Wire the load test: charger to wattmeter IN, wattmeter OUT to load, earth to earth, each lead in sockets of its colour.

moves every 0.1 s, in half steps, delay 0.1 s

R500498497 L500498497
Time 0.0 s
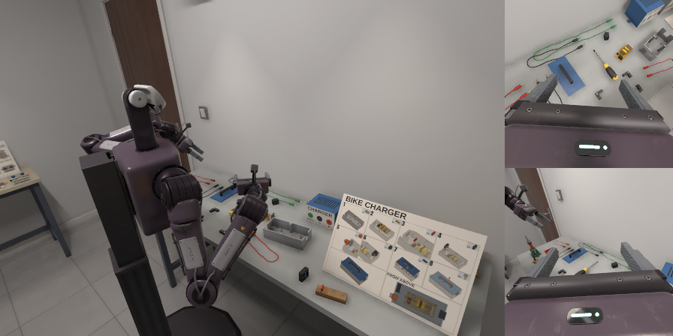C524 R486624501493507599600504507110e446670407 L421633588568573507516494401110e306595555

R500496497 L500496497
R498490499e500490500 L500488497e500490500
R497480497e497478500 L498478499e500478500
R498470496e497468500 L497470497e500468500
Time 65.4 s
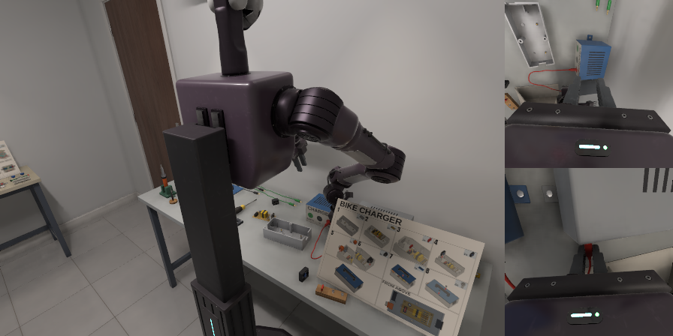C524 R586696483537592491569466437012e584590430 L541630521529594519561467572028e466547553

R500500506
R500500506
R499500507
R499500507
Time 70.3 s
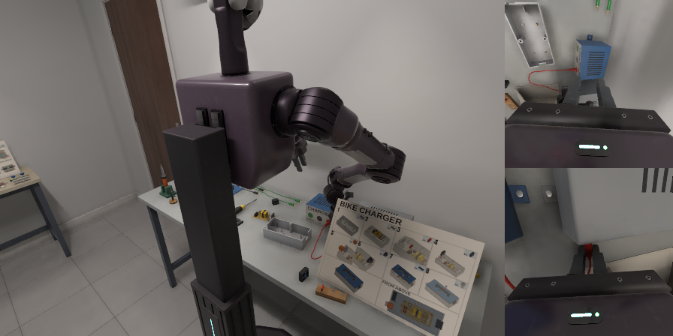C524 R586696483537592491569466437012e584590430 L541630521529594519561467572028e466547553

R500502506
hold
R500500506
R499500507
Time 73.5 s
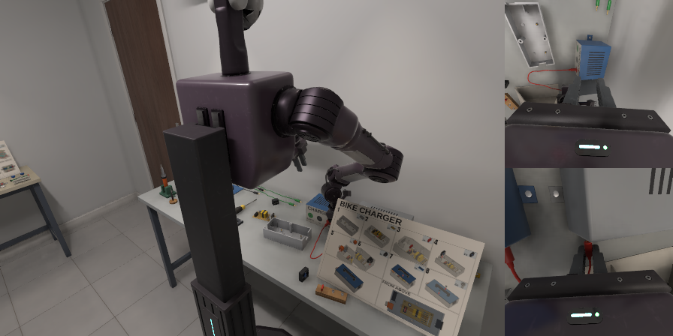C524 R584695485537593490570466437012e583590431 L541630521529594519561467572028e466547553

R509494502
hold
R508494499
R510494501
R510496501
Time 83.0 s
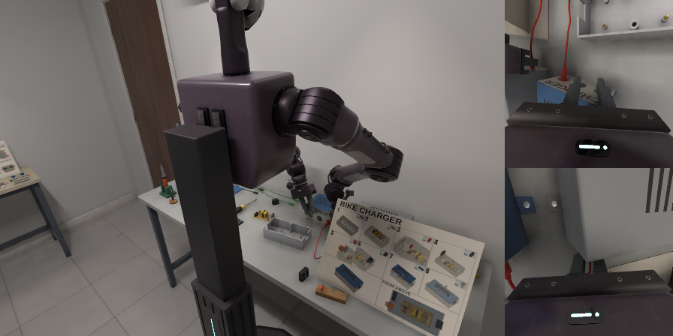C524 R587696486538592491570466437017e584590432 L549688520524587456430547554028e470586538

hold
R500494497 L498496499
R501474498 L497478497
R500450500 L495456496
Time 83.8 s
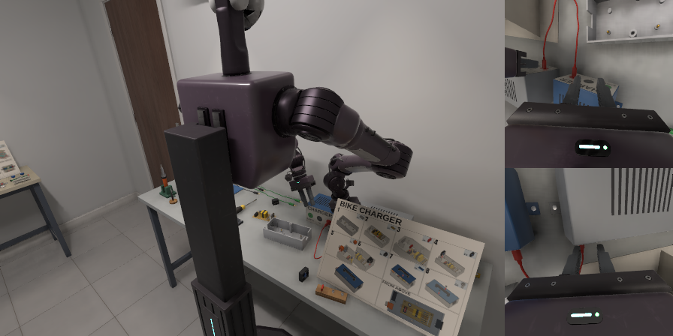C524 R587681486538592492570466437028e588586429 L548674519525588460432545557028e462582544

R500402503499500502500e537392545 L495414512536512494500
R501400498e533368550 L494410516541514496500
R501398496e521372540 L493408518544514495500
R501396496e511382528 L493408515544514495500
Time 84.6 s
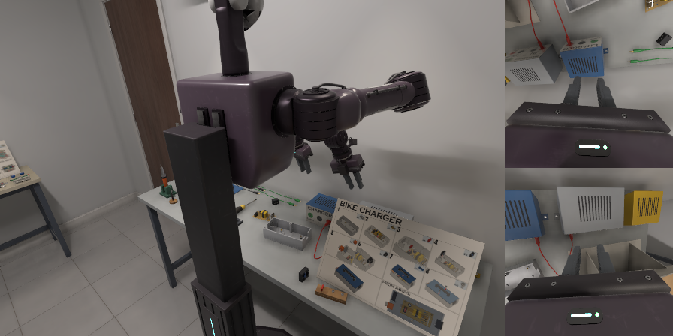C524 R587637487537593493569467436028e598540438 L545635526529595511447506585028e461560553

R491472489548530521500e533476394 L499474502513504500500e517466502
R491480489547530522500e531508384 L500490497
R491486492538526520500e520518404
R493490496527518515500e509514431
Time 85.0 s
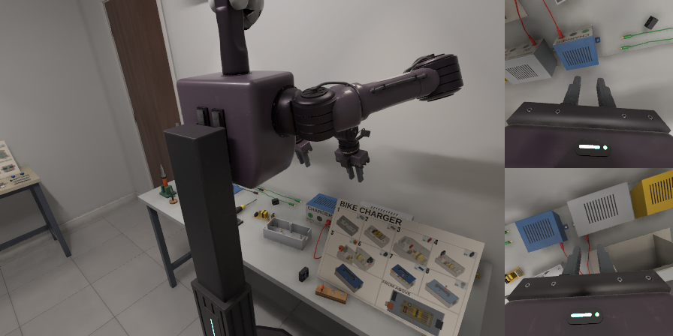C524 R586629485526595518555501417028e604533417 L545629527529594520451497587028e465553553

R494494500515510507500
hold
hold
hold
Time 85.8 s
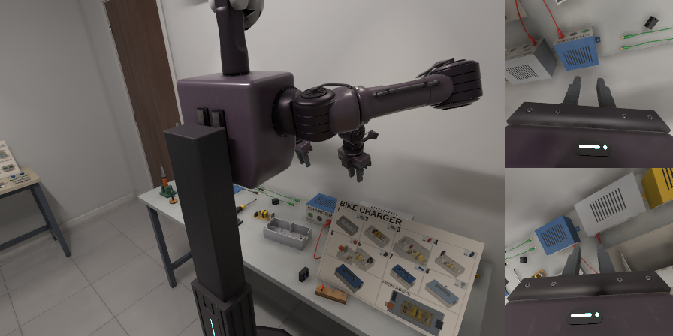C524 R585628485522594528547515413028e605534407 L545629527529594520451497587028e465553553

R496498499
hold
hold
hold
B501503501
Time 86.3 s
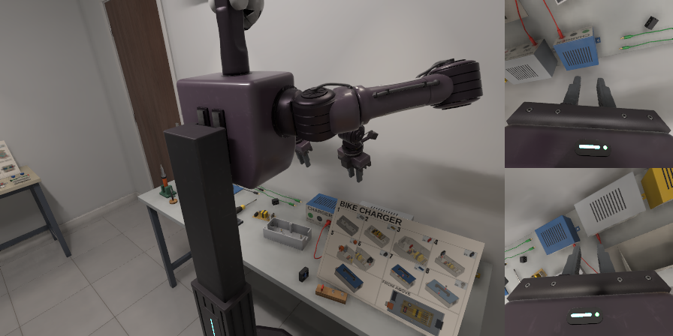C524 R585628485522594528547515413028e605534407 L545629527529594520451497587028e465553553

B502509503
B505516506
B507524509
B510531512
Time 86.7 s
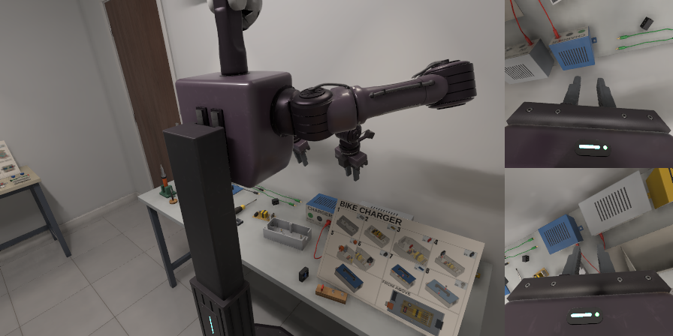C524 R582628489521594528548515414028e604534411 L542629531529594521449496586028e461553556

B511537515
B513543517
B514548519
B516552520
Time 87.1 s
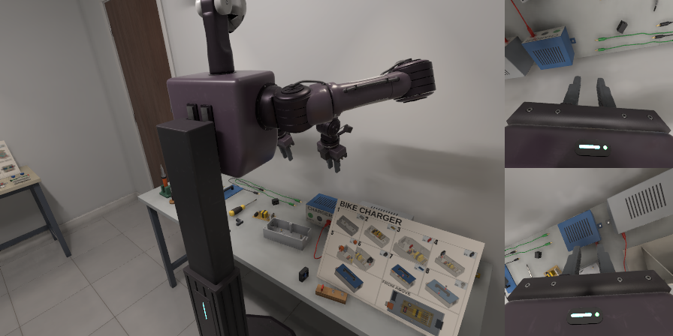C524 R569628511520594529552515416028e596534432 L527629551528594522445497584028e447553570

B517556522
B518560523
B518562524
B518564525
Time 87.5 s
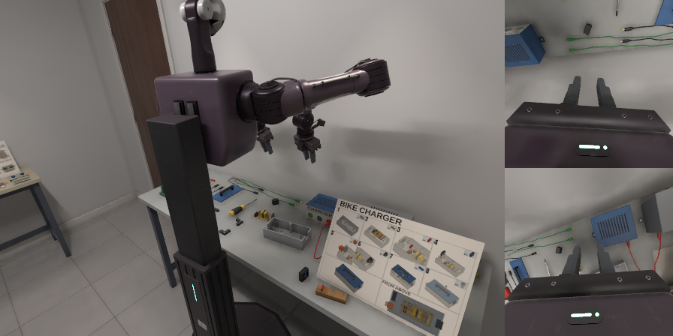C524 R549628540518594530558515420028e582534462 L504629577526594523440497580028e424553590

B518564525
B519564525
B519563524
B518561524
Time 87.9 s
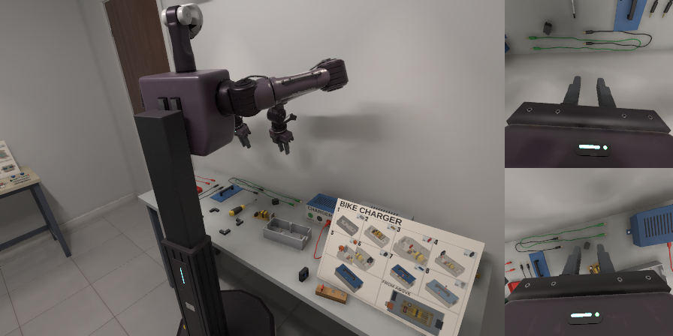C524 R524628571515594532564515425028e563534495 L476629604524594525434497575028e396553610

B517558523
B516555522
B515551520
B514546518
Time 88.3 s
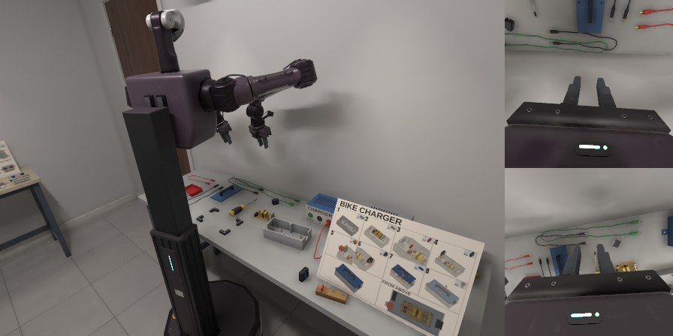C524 R499628596513594533569515429028e543534524 L450629626523594527429497570028e368553627

B512540515
B510534513
B508528511
R504500495502500501500 B507521508
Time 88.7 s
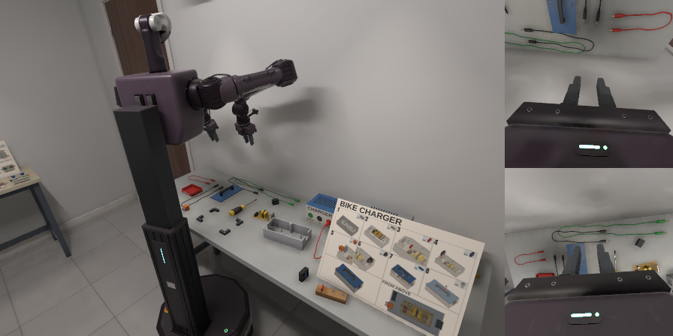C524 R482628613512594533573515433028e528534543 L431629640521594528425497566028e348553638

B505514505
hold
hold
hold
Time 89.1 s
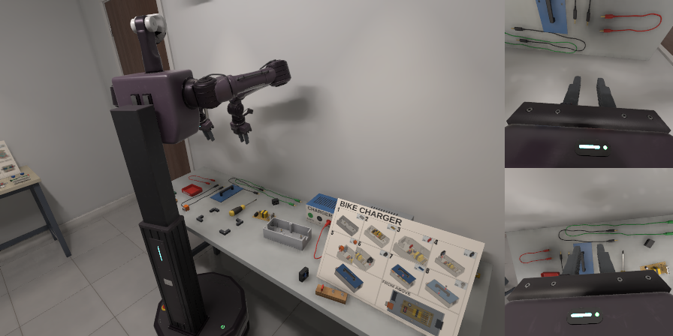C524 R477628617511594534573515434028e523535550 L425629644521594528424497565028e341553642

hold
hold
R494498500
R494498500
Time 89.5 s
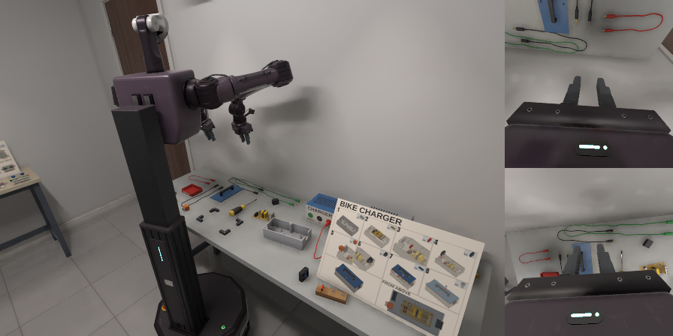C524 R478628616511593534573516434028e523535550 L427629643521594528425497566028e342553641

hold
hold
hold
R501512493 L495520493e500500500
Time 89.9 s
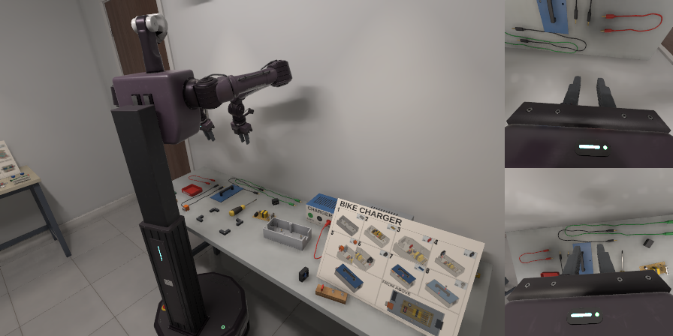C524 R478628617511594534573515434028e523535550 L426629644521594528425497566028e342553641

R504526490 L491544489497500500500e500510497
R503540487498500499500 L488566487496500502500e498526496
R503548484497500500500 L484582481496500502500
R506556481 L486590480496500502500
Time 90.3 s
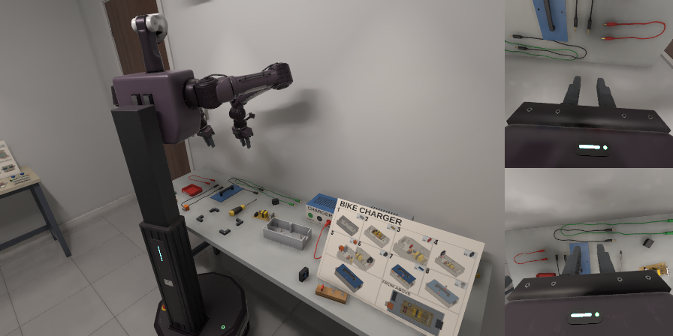C524 R479635615511594533573515434028e523537550 L424641641520594526425497566028e341556641

R510562479 L484592478496500502500
R510566477498500499500 L483592477494500500500
R508564478497502500500 L484592478494500500500e502538489
R505562478 L486594483496500502500e510538488
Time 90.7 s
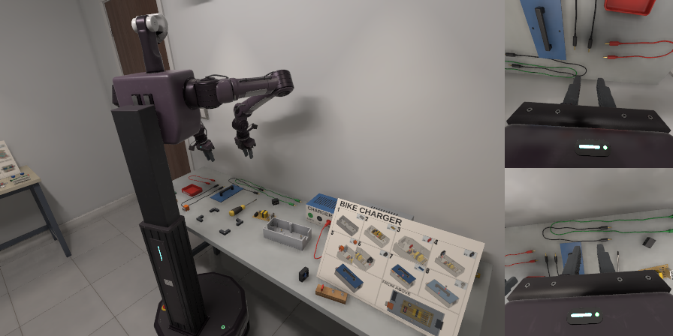C524 R481650610511594531573514433028e524544548 L421662637518596522424499565028e340566638

R507560480498500499500e501538493 L489592485496502502500e513538488
R507554482e499538492 L494588492e517536486
R506546484e497526497 L502578501e525534487
R503532487499500502500 L503560505
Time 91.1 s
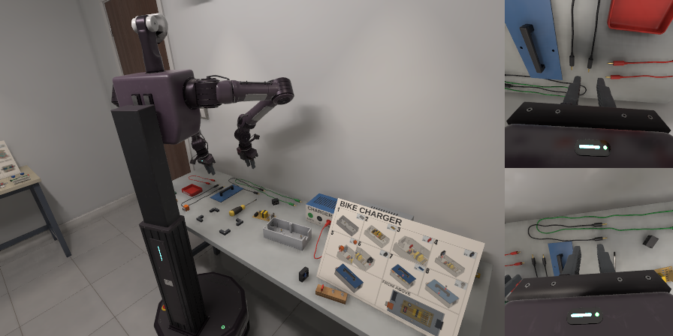C524 R483663606512595530573513433028e524552547 L420682635517596520425499566028e343574636

R502522491 L505540504
R498510496 L503518503
hold
L497498500
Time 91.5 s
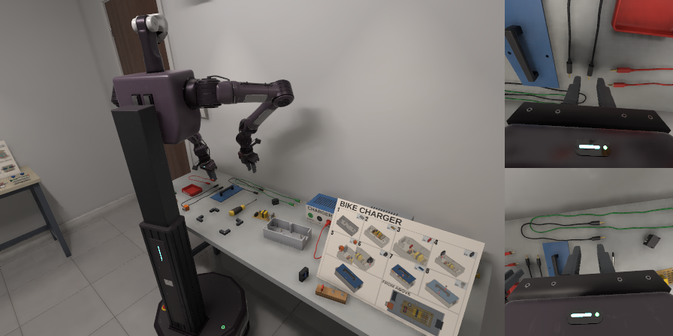C524 R483667605511595529573513433028e524554547 L421690636517596520425500566028e346579634

hold
hold
hold
R499498502 L499498502
R497498503
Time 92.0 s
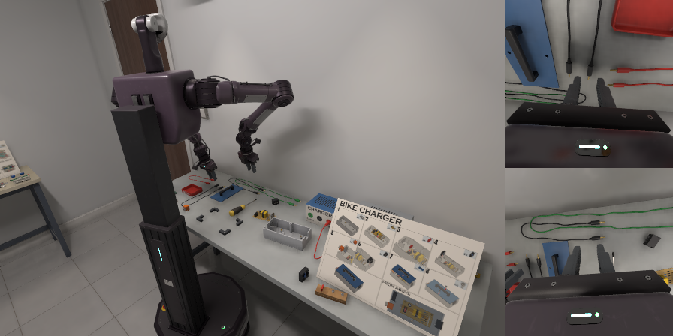C524 R483667605511595529573513433028e524554547 L421690636517596520425500566028e346579634

hold
L497500500
hold
hold
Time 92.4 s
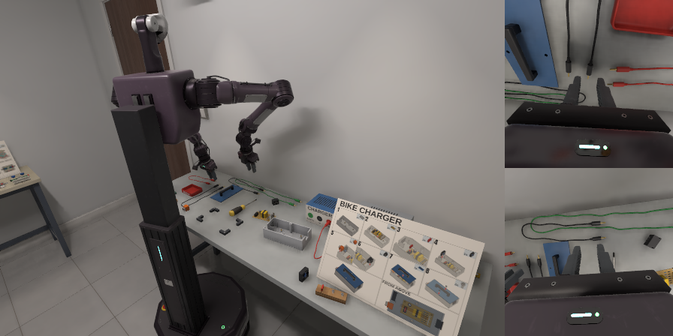C524 R483667606511595529573513432028e524554547 L421690637517596520425500566028e346579634

L500522503499504502500
L502546507499508502500
L503554508498508499500
L505550510e529520488
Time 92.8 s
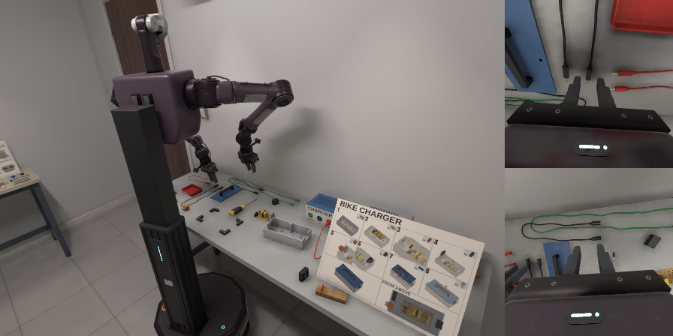C524 R483667606511595529573513432028e524554547 L421697638517597519428500569028e349581632

L505536507500502500500
L502524501500502500472
L498512499
hold
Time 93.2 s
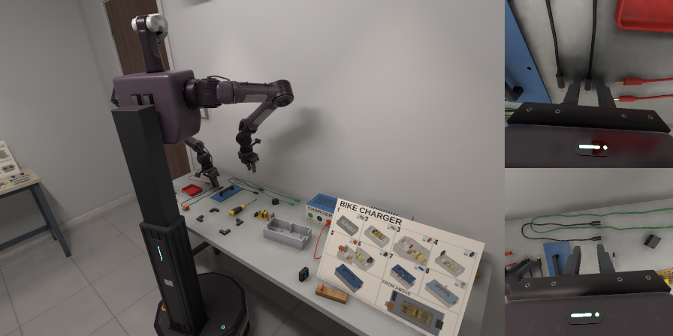C524 R483667606511595529573513433028e524554547 L422705639518597518429500570028e353585630

hold
hold
hold
R494500500 L500494497
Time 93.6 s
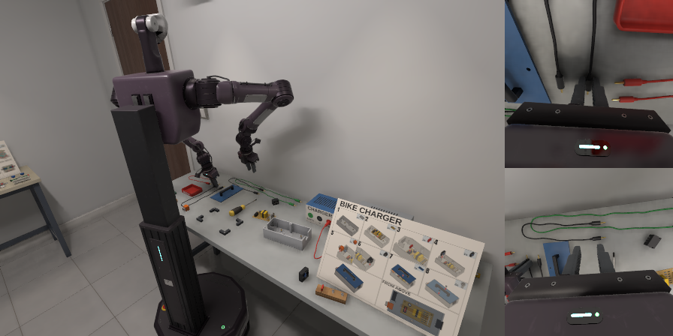C524 R483667606511595529573513433028e524554547 L422705639518597518429500570012e353585630

R478502507497502500500 L496476499
R454508516494502500500 L493454502
R430512526490500502500 L489430504
R415516535489500504500 L483414504500498500500e463454524
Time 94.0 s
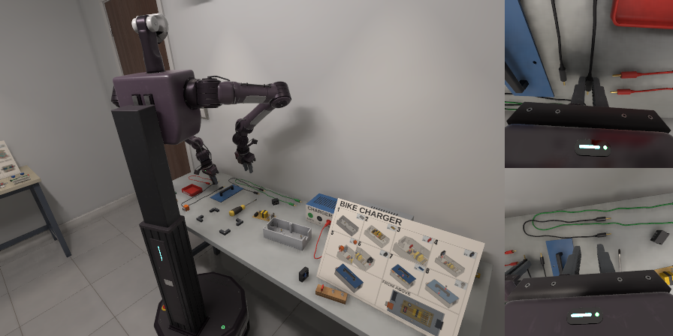C524 R477669608511596526572511432028e521556553 L422698639518597518429500570012e350583632

R408518537489502504500 L471410506498490499500e455450522
R406518535487502502500 L455418509497482497500e441456513
R405516537487502502500 L434434515494470495500e422464501
R405516537488502505500 L419450520492460493500e413470491
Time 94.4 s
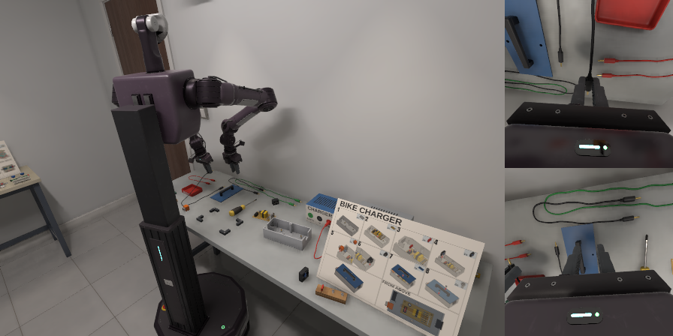C524 R456673617508598517571506430028e508564571 L414679642518597519422503563012e339572636

R406518535488502505500 L416460520492458493500e417474483
R411518536489502504500 L423466518492462493500e425474480
R419526533490502502500 L441472513495470493500e442478482
R434536528492502503500 L461480509497480495500
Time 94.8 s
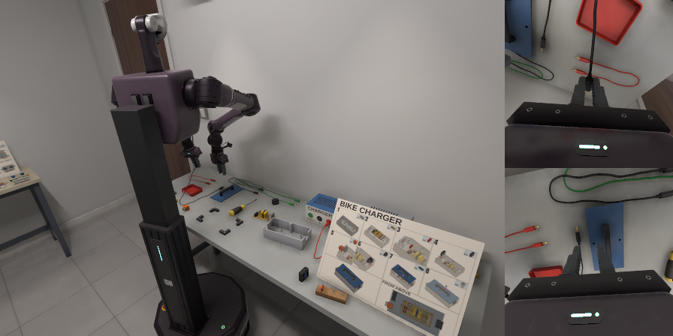C524 R436678626505600507570502428028e489570584 L396670646518597518407510536012e320566633

R463538516 L483490501498490499500
R490536505499500502500
R503522500 L504498495
R504506498
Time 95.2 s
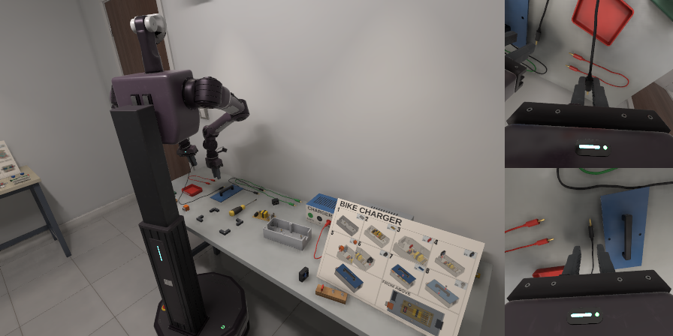C524 R428686629504600503569500428028e475576587 L393669647518597519405512530012e314564631

hold
hold
hold
hold
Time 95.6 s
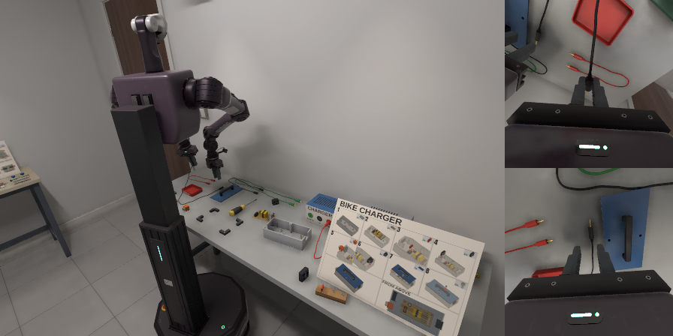C524 R428686629504600504569500428028e475577587 L392669647518597519405512530012e314564630

R504498495
L504498495
hold
hold
